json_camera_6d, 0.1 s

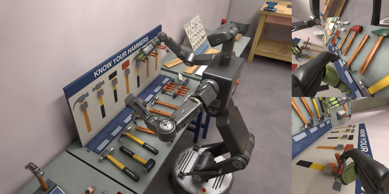R -35 -295 1688, -56 38 74, -52 54 -66, 40, tips 16 19 124, 24 74 125, 7 74 125, -10 43 56, -22 42 51. L -47 95 1459, -24 59 77, -67 47 -57, 96, tips 15 12 123, 21 -106 124, 4 -106 125, -13 -107 122, -28 -104 102. Base. Camera 1186, -2 -78 -62
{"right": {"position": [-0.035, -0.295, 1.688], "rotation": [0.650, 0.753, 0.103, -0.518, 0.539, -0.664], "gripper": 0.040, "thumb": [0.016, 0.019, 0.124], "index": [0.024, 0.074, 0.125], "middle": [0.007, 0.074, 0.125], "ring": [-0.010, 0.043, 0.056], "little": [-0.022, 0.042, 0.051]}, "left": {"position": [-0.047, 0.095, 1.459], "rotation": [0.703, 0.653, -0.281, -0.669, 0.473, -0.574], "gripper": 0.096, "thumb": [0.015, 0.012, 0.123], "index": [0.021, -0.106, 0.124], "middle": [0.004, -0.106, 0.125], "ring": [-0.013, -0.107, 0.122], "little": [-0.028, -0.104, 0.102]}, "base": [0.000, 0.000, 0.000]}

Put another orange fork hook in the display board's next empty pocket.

{"right": {"position": [-0.034, -0.285, 1.696], "rotation": [0.650, 0.753, 0.103, -0.519, 0.539, -0.664], "gripper": 0.025, "thumb": [0.019, 0.048, 0.116], "index": [0.022, 0.059, 0.122], "middle": [0.006, 0.060, 0.121], "ring": [-0.010, 0.042, 0.056], "little": [-0.021, 0.042, 0.051]}, "left": {"position": [-0.047, 0.095, 1.459], "rotation": [0.703, 0.653, -0.281, -0.669, 0.472, -0.574], "gripper": 0.096, "thumb": [0.015, 0.012, 0.123], "index": [0.021, -0.106, 0.124], "middle": [0.004, -0.106, 0.125], "ring": [-0.013, -0.107, 0.122], "little": [-0.028, -0.104, 0.102]}, "base": [0.000, 0.000, 0.000]}
